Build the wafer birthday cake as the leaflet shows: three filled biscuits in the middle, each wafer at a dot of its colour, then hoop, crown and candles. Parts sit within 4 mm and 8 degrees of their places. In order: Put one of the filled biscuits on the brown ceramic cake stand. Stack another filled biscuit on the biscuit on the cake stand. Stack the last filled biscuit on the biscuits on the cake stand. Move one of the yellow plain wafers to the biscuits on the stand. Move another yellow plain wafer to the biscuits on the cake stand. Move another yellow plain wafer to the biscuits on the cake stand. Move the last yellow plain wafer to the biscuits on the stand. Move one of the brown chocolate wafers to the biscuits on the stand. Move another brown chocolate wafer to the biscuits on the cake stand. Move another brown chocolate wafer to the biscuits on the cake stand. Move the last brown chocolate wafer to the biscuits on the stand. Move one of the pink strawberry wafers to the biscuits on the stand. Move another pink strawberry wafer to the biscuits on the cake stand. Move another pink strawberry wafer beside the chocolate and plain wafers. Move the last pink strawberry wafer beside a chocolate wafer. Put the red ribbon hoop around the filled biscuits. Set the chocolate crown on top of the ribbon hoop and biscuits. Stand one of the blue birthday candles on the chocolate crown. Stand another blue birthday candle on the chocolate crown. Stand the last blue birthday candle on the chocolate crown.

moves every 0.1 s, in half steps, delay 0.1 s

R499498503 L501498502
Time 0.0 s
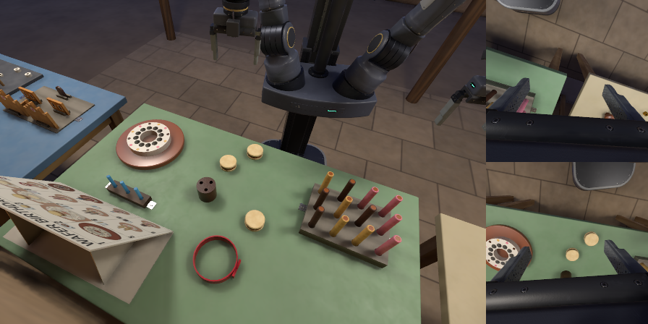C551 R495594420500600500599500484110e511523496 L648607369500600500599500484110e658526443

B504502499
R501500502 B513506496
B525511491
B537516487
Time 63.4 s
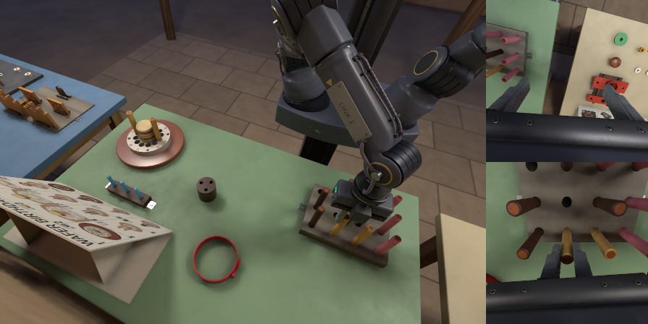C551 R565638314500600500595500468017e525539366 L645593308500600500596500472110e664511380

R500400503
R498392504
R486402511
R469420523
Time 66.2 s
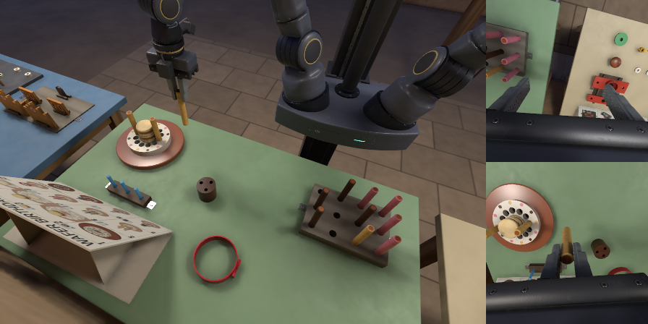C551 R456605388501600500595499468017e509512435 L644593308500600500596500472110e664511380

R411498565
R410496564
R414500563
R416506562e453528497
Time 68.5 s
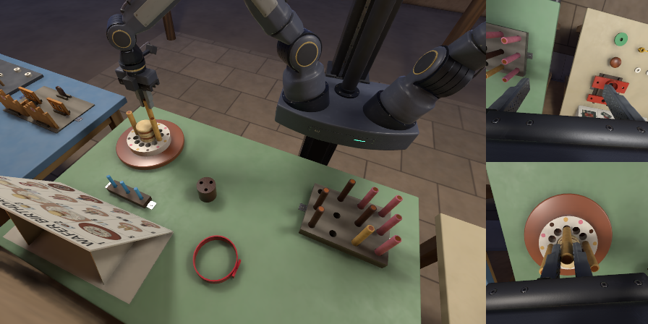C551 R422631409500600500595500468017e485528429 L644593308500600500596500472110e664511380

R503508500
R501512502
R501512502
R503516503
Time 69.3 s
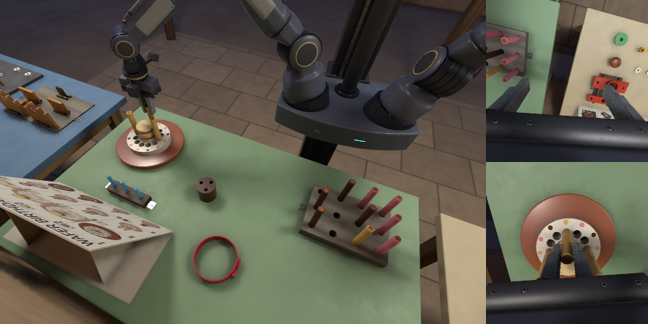C551 R422637409500600500595500468017e482531428 L644593308500600500596500472110e664511380

hold
hold
R503498503500500500515
hold
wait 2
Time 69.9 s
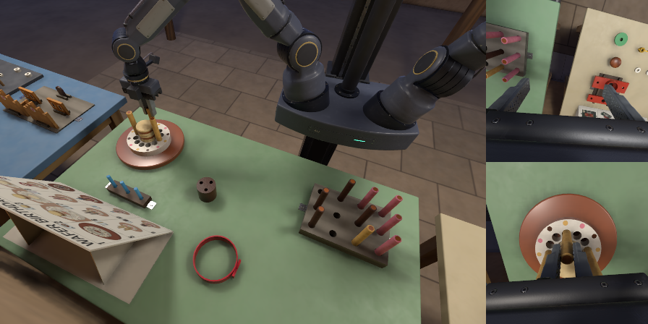C551 R423638409500600500595500468017e482532428 L644593308500600500596500472110e664511380

hold
hold
R501494502 L505500503
R501478502 L519502508
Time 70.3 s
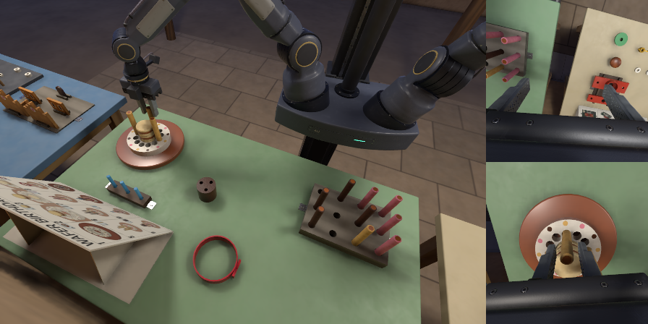C551 R423638409500600500595500468032e482532428 L644593308500600500596500472110e664511380

R503456500 L537506516
R506428498 L563510526
R515412493 L585516537
R536424478 L598518541
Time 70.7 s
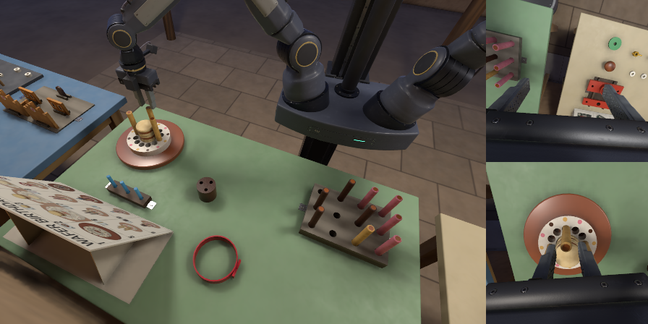C551 R423628409500600500595500468032e485528428 L654595312500600500596500472110e665511384

R559450464500502500500 L598518541
R577478449 L590518537
R588494443500504500500 L576518533
R593500439500504500500 L553522524
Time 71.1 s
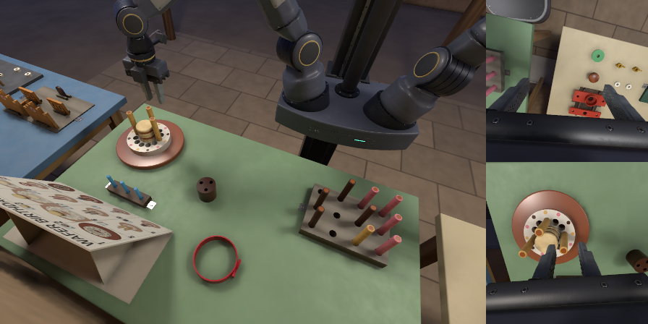C551 R436619400500600500594500467032e495520430 L673599320500600500596500472110e668510391

R591500441500504500500 L529526513
R593502439499506498500 L511518507
R595502440499506498500 L504508505
R592502442 L501500502
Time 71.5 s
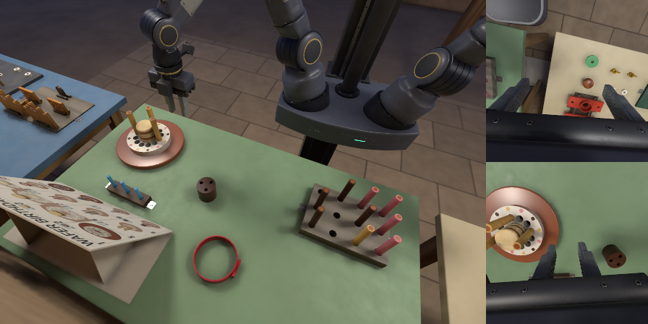C551 R456619387500600500593500463032e503515430 L679603322500600500596500472110e668510392

R595502440500504500500
R591502441500506500500
R593502439499506498500
R592502442499504498500
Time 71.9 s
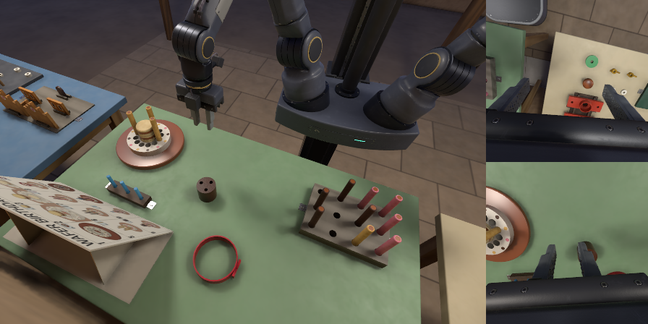C551 R476620374499600500591501460032e506513429 L679603322500600500596500472110e668510392

R592500442499504498500
R595500440499506498500
R594502438500506500500
R591502441500504500500e492510455
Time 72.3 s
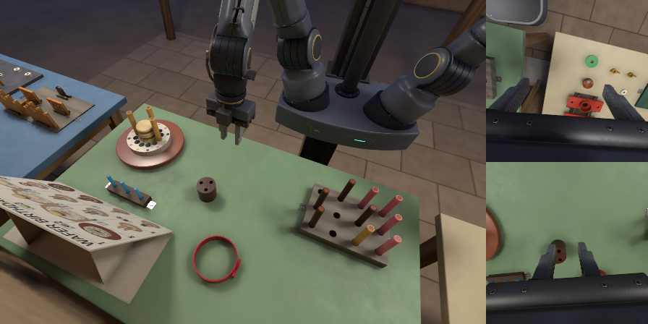C551 R496620361500600500590500456032e506513424 L679603322500600500596500472110e668510392

R591502443499504498500
R592502442499506498500
R595500440
R594500438499504498500
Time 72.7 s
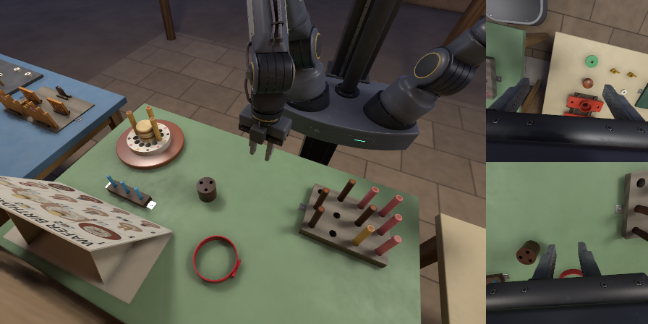C551 R516621349500600500588500453032e506516413 L679603322500600500596500472110e668510392

R593502439499506498500
R591502441500506500500
R592502442500504500500
R594500441499504498500
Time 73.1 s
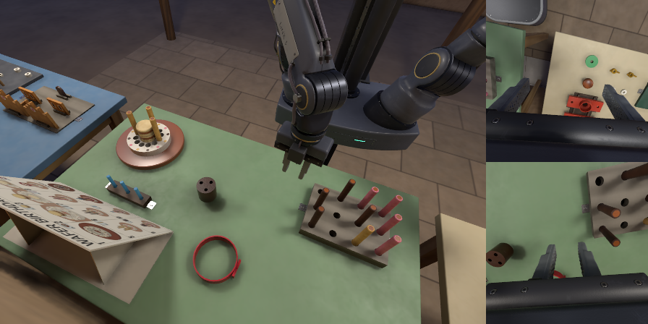C551 R536621336499600501587501450032e511519398 L679603322500600500596500472110e668510392

R593500439499504498500
R589502442499504498500 L500498503
R589502442499504498500
R591502441498506501500e554534437
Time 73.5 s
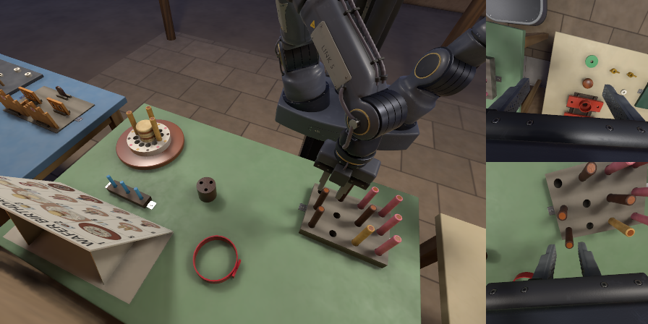C551 R556622323500600500585500447032e521524383 L679603322500600500596500472110e668510392

R588504443
R583514447499502498500
R571530454499502498500
R542560473
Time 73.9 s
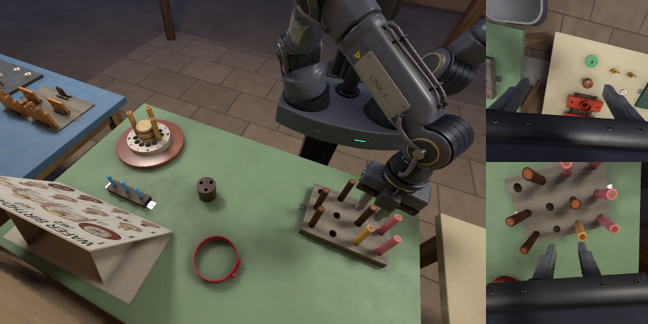C551 R575624311500600501583501445032e533532371 L679603322500600500596500472110e668510392

R520582486
R505574496
R500556500
R498526504
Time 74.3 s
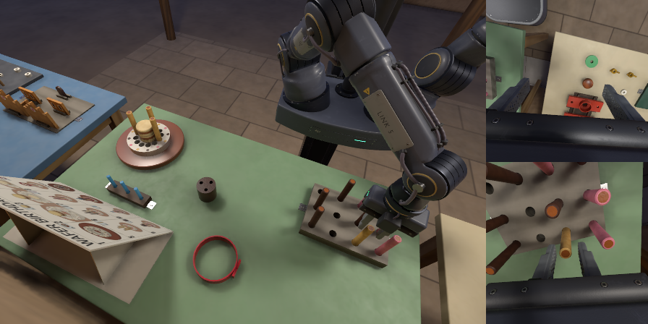C551 R580640307500600500583501445032e540540363 L679603322500600500596500472110e668510392

R498508504
hold
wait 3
R497498503 L498496504
R495498504
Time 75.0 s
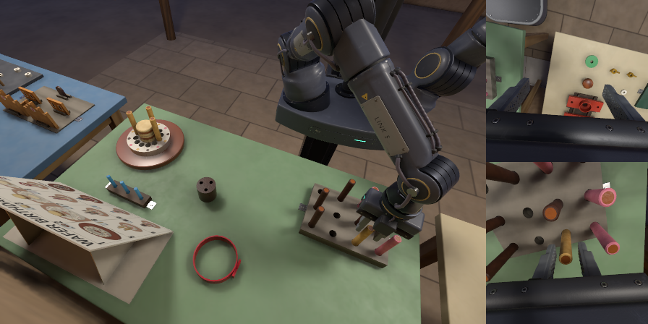C551 R579642307500600500583500445032e540542362 L679603322500600500596500472110e668510392

hold
L497498503
hold
R500500503500500500483
hold
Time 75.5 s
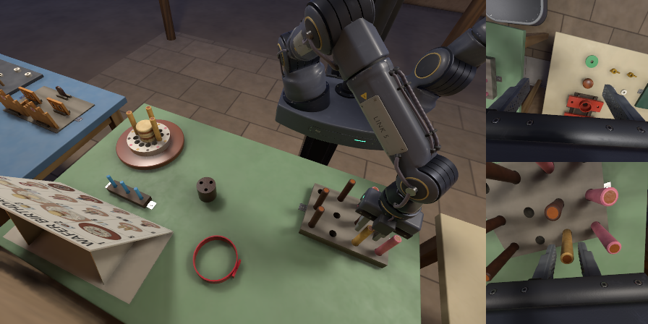C551 R579642308500600500583500445032e540542362 L679603322500600500596500472110e668510392

hold
R498498501
hold
hold
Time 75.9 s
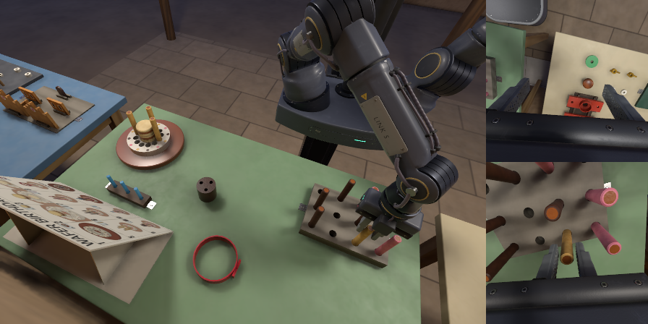C551 R579642308500600500583500445018e540542362 L679603322500600500596500472110e668510392

R500494503
R500480503
R500460503
R497432503
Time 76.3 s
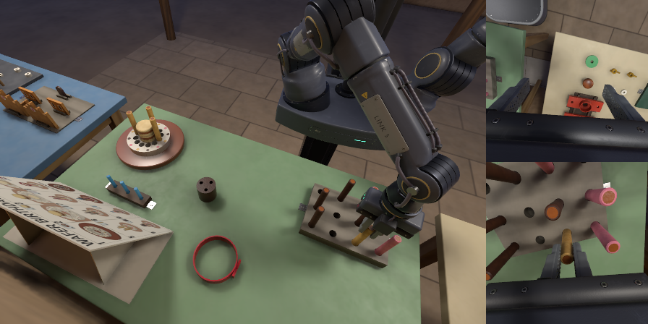C551 R579640307500600500583500445017e540541362 L679603322500600500596500472110e668510392

R497406503e488468526
R498392504500502500500
R495394504500506500500
R483406511500508500500
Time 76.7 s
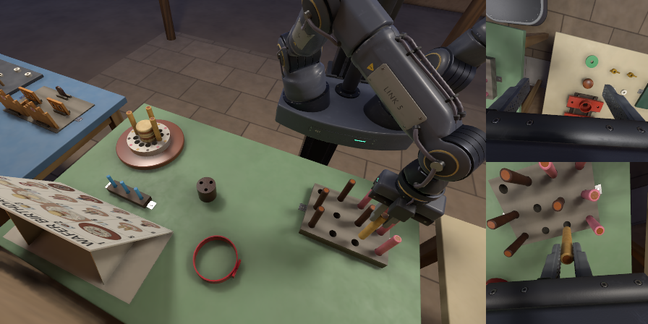C551 R579623308500600500583500444017e538534368 L679603322500600500596500472110e668510392

R464426519500508500500
R437456534500510500500
R413482546500514500500
R403498552500514500500
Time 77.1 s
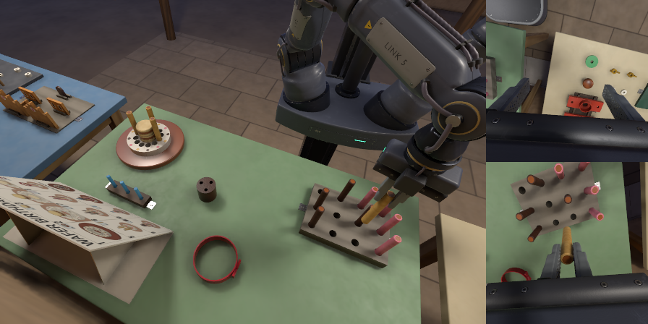C551 R572607311500600499579500439017e533526376 L679603322500600500596500472110e668510392

R398504553500514500500
R400504551502514499500e445480553
R400504551503514500500e449484555
R403504552501514502500
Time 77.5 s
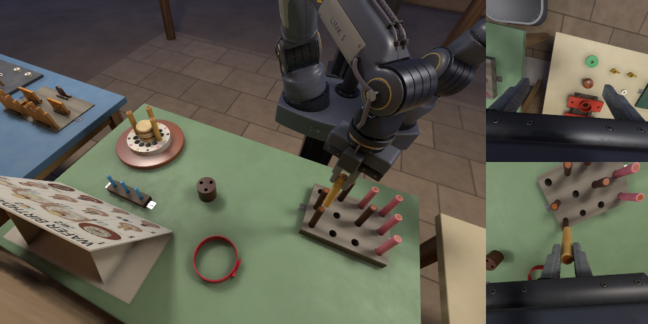C551 R551607321500600500572499431017e521520389 L679603322500600500596500472110e668510392

R401504553500514500500
R401504553500514500500
R400504551500514500500
R400504551500514500500
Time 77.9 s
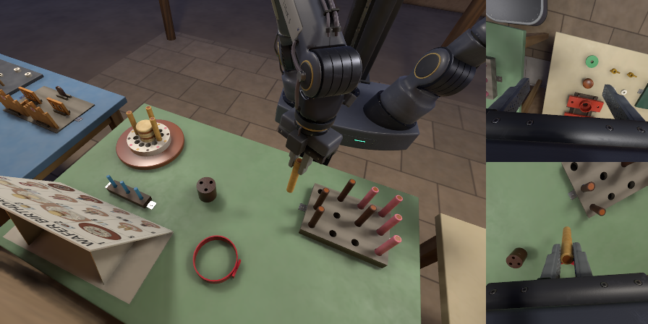C551 R530608332500600500565500424017e513516401 L679603322500600500596500472110e668510392

R404504550501512502500
R403506552501512502500
R400504551500514500500
R403504552500514500500
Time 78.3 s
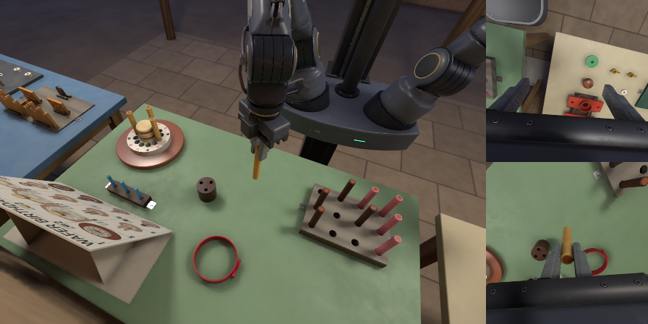C551 R508610342500600500557500418017e509515412 L679603322500600500596500472110e668510392

R400504551501514502500
R401504550500514500500
R404504550500514500500
R400504554500514503500
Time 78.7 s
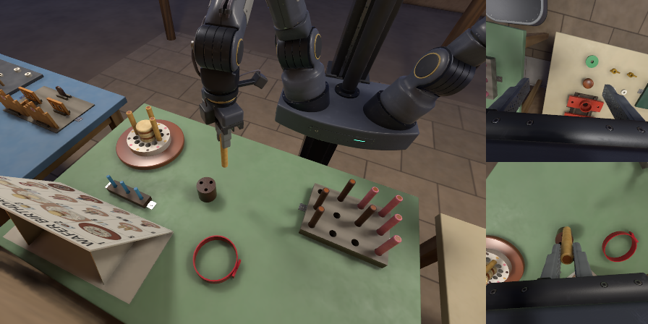C551 R487611352501600500548500412017e506514418 L678603323500600500596500472110e668510392

R401504553500514503500
R403504552500514500500
R404506550500514500500
R401504550500514500500
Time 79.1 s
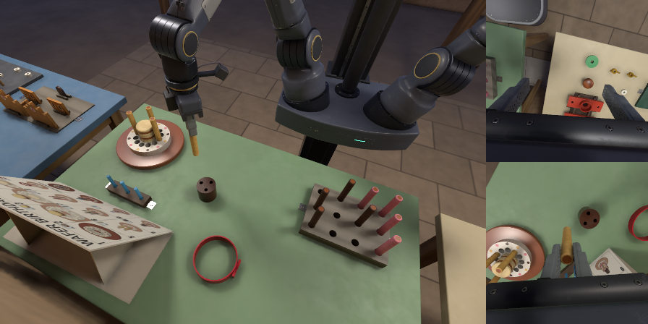C551 R466612363500600500539500408017e503516421 L678603323500600500596500472110e668510392

R401504550501514502500
R401504553501514502500e465524498
R405504552500514500500
R403504552498512501500
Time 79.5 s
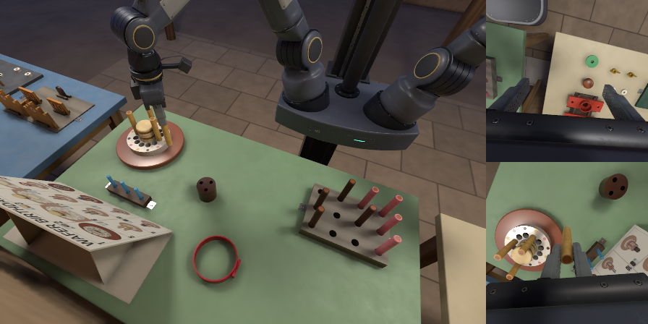C551 R444613373500600500529500404017e497520420 L678603322500600500596500472110e668510392

R406506549498510501500
R409510549501508502500
R418520545501506502500
R444546533
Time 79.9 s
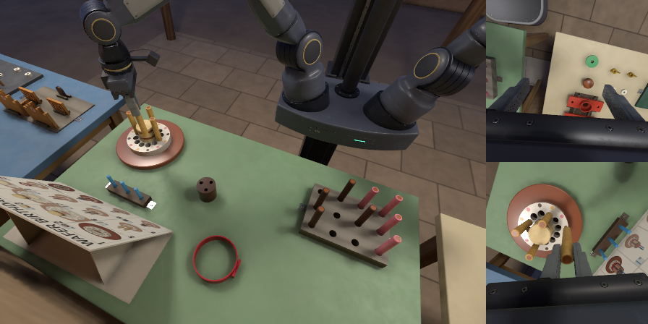C551 R423615384500600500521500402017e488527418 L678603323500600500596500472110e668510392

R469568523
R489566512
R499548506
R503526503
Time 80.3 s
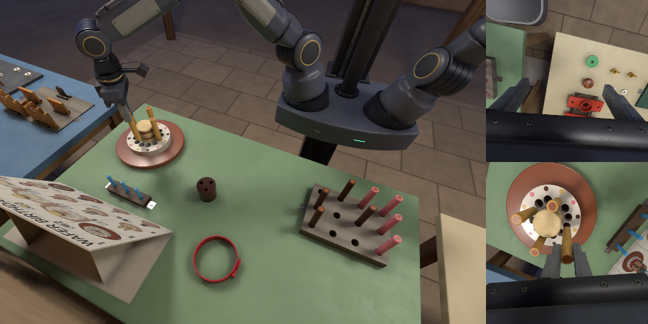C551 R415627389500600500520500402017e480535417 L678603323500600500596500472110e668510392

R504508502
hold
hold
hold
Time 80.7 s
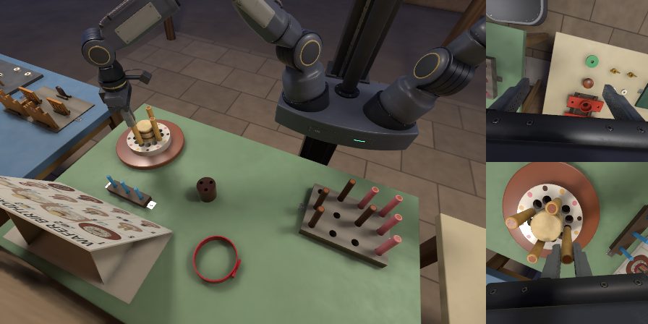C551 R415631389500600500520500402017e480536416 L678603323500600500596500472110e668510392

hold
hold
R503498500
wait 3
R503502500
R503508500
R503512500
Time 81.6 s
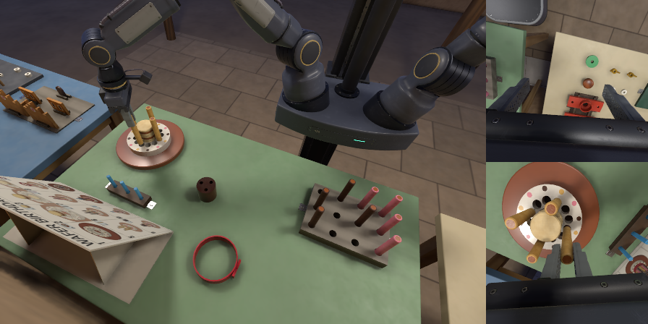C551 R415631389500600500520500402017e480536416 L678603323500600500596500472110e668510392

R503512503
R503516503
R501522502
R501522502
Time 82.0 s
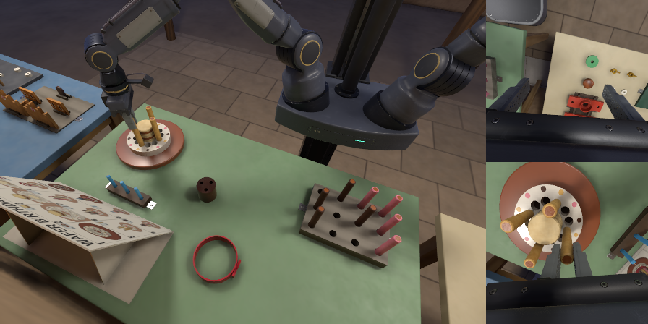C551 R416634389500600500520500402017e479537416 L678603323500600500596500472110e668510392

R501520502
R501510502
hold
hold
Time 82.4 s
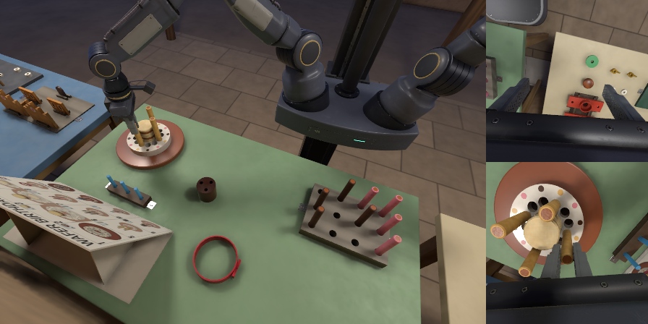C551 R416638388500600500520500402017e477539415 L678603323500600500596500472110e668510392

R501498502500500500515
hold
hold
hold
R501494502
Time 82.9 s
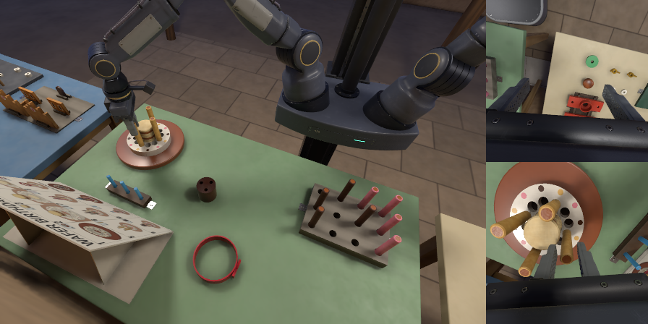C551 R416638388500600500520500402032e477539415 L678603323500600500596500472110e668510392

R501478502
R503456500
R507428499
R516412497
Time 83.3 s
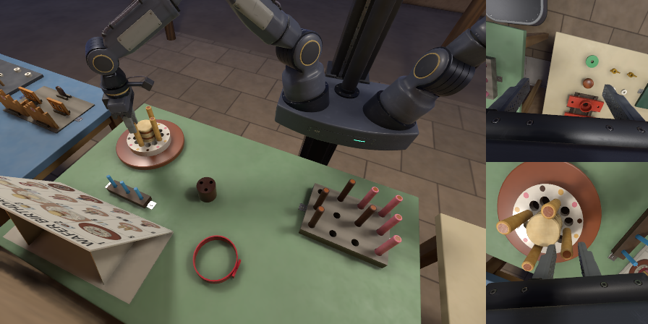C551 R415634388500600500520500402032e479537416 L678603323500600500596500472110e668510392

R540424485500496500500
R566454477500494500500
R589478466499490498500
R599494463499488498500
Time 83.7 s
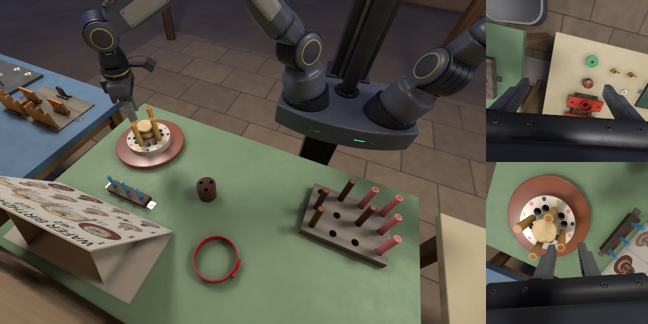C551 R423619385500600500522500402032e487528418 L678603323500600500596500472110e668510392

R602502460500488500500
R605502460500486500500
R605502460500486500500
R605502460500486500500
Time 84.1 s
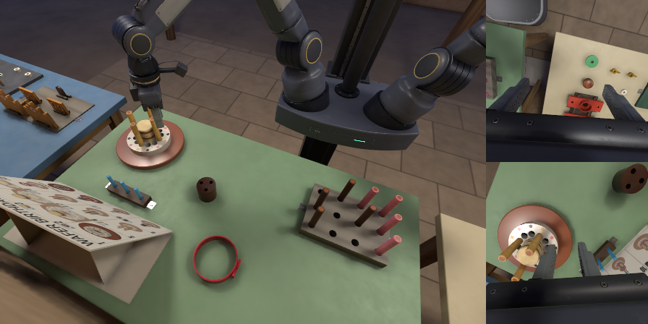C551 R445619377499600500531500405032e497520420 L678603322500600500596500472110e668510392

R605502460499486498500
R605502460499486498500
R605502460502486499500
R605502460502488499500
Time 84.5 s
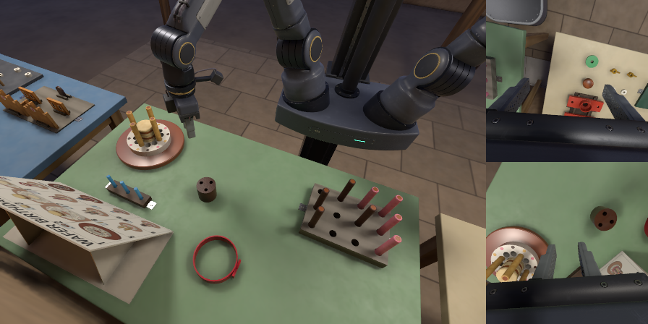C551 R467620368499600500541500409032e503516422 L678603323500600500596500472110e668510392

R605502460500486500500
R606502459499486498500e507498489
R605502460499486498500
R602502460499486498500
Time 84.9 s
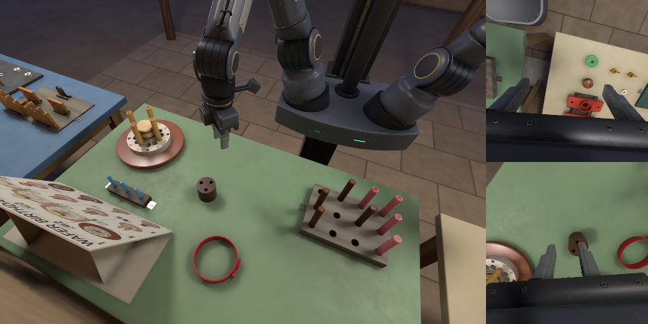C551 R490620360499600500550500413032e506514420 L678603322500600500596500472110e668510392

R603502459500486500500
R605502460500486500500
R603502462499486498500
R603502462499486498500
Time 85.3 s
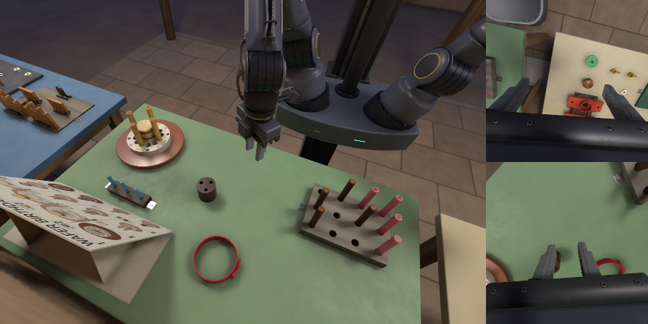C551 R512621351499600500559501419032e509515413 L678603322500600500596500472110e668510392

R602502460500488500500
R603502459500488500500
R602502460499486498500
R602504463499486498500
